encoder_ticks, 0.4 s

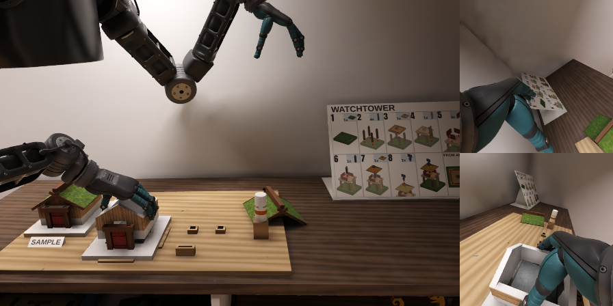R joints -26 24 -73 115 -57 -60 95, 106 70 80, 5 37 -93, 100 -1 4, 96, tips 15 -19 119, 21 106 124, 4 102 125, -12 102 122. L joints 25 31 3 128 33 -111 18, 487 315 432, 0 0 -100, -100 0 0, 96, tips 15 12 123, 21 -106 124, 4 -106 125, -13 -107 122. Torso joints 726. Base. Camera 405 -710 456, -6 96 -29, 100 5 -4
1755,2323,1215,3361,1401,1363,3131,96,15,-19,119,21,106,124,4,102,125,-12,102,122,2327,2399,2078,3500,2425,785,2248,96,15,12,123,21,-106,124,4,-106,125,-13,-107,122,726,0,0,2048

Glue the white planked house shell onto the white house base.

1754,2344,1219,3356,1371,1395,3183,93,13,-12,121,20,101,126,5,97,126,-12,98,123,2327,2399,2077,3500,2425,785,2248,96,15,12,123,21,-106,124,4,-106,125,-13,-107,122,726,0,0,2048
